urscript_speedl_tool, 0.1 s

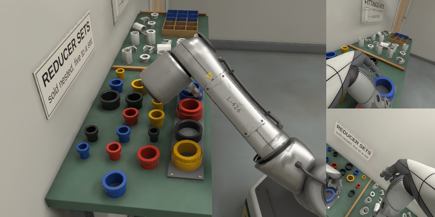R 88 155 784, 0 100 0, -100 0 2, 104, tips 9 -10 133, 25 112 135, 7 113 135, -11 113 131. L 66 429 655, 58 71 41, 58 -1 -81, 34, tips 13 -14 134, 17 -81 135, 7 -49 68, -11 -47 60. Camera 469, 0 61 79, 100 0 0

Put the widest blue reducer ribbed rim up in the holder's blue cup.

speedl(in_tool([0.000, 0.000, 0.000, 0.00, 0.00, 0.00]), a=5) # right
rq_move(0) # right
set_thumb([0.000, 0.000, 0.000]) # right
set_index([0.000, 0.000, 0.000]) # right
set_middle([0.000, 0.000, 0.000]) # right
set_ring([0.000, 0.000, 0.000]) # right
speedl(in_tool([0.003, 0.002, 0.000, 0.00, 0.00, 0.00]), a=5) # left
rq_move(171) # left
set_thumb([0.000, 0.000, 0.000]) # left
set_index([0.000, 0.000, 0.000]) # left
set_middle([0.000, 0.000, 0.000]) # left
set_ring([0.000, 0.000, 0.000]) # left
